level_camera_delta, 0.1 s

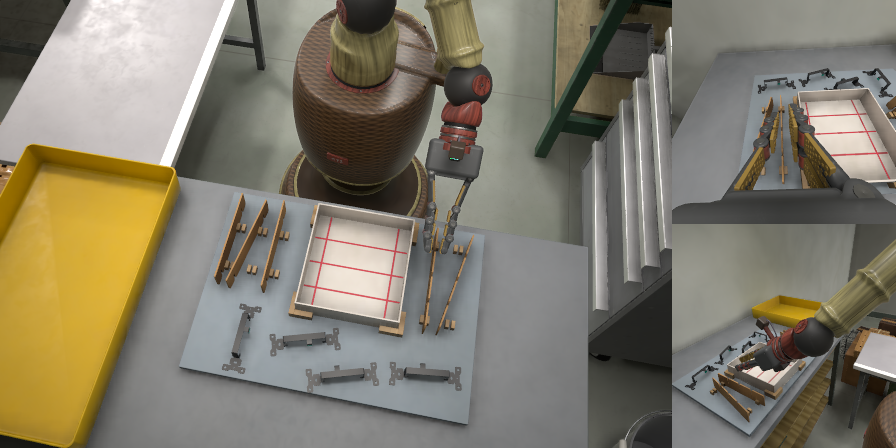R 185 967 476, -17 58 -79, -98 0 20, 16. Base. Camera 1935, 0 88 47, 100 0 0

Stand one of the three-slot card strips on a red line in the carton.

R499520501 B500500500
